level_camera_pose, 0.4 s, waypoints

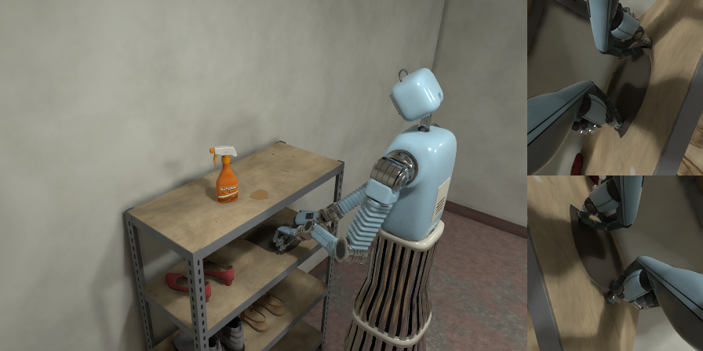R 186 1177 1694, 12 91 40, -96 0 28, 0, tips 17 78 126, 19 93 125, 6 66 81, -10 64 58, -22 63 51. L 83 1176 1558, -37 91 -21, 49 0 -87, 0, tips 16 -79 126, 19 -88 126, 6 -73 76, -9 -61 61, -21 -61 53. Camera 2027, 0 46 89, 100 -1 0
R547794674512591540404500528000t500500500i500500500m500500500r500500500l500500500 L521794640463591479549500413000t500500500i500500500m500500500r500500500l500500500

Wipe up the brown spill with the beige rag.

R550785671512591541404500528000t501513495i502488497m501500497r500501499 L524785637463591479549500413000t501504500i499499502m500504506r500498510l502500509
